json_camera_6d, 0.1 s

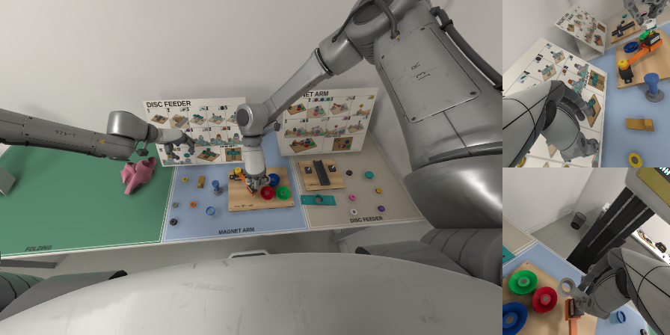R 24 46 621, -1 54 84, 9 84 -54, 9, tips 16 35 135, 24 60 136, 6 60 135, -11 47 60. L -282 -56 701, 0 54 84, -81 49 -31, 41, tips 14 -22 134, 25 -79 136, 7 -80 135, -11 -43 71. Base. Head -5 57. Camera 692, 0 -54 -84
{"right": {"position": [0.024, 0.046, 0.621], "rotation": [0.996, -0.072, 0.056, 0.091, 0.839, -0.536], "gripper": 0.009, "thumb": [0.016, 0.035, 0.135], "index": [0.024, 0.060, 0.136], "middle": [0.006, 0.060, 0.135], "ring": [-0.011, 0.047, 0.060]}, "left": {"position": [-0.282, -0.056, 0.701], "rotation": [0.582, 0.683, -0.442, -0.814, 0.491, -0.312], "gripper": 0.041, "thumb": [0.014, -0.022, 0.134], "index": [0.025, -0.079, 0.136], "middle": [0.007, -0.080, 0.135], "ring": [-0.011, -0.043, 0.071]}, "base": [0.000, 0.000, 0.000], "head": [-0.088, 0.994]}

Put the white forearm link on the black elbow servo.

{"right": {"position": [0.025, 0.046, 0.622], "rotation": [0.996, -0.077, 0.048, 0.091, 0.838, -0.537], "gripper": 0.000, "thumb": [0.011, 0.065, 0.123], "index": [0.022, 0.044, 0.129], "middle": [0.006, 0.049, 0.130], "ring": [-0.011, 0.047, 0.060]}, "left": {"position": [-0.282, -0.056, 0.701], "rotation": [0.582, 0.683, -0.442, -0.813, 0.491, -0.312], "gripper": 0.041, "thumb": [0.014, -0.022, 0.134], "index": [0.025, -0.079, 0.136], "middle": [0.007, -0.080, 0.135], "ring": [-0.011, -0.043, 0.071]}, "base": [0.000, 0.000, 0.000], "head": [-0.087, 0.994]}
